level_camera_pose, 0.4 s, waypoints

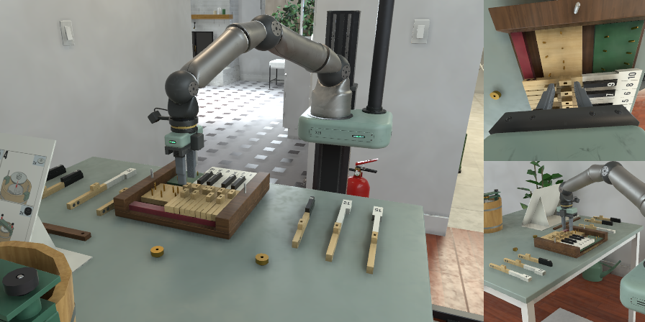R -139 376 916, 0 100 0, 36 0 93, 38. Base. Camera 464, 0 34 94, 100 0 0
R465594479500600500536500593038 B500500500

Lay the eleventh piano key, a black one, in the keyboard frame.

R491591455500600500536500593038
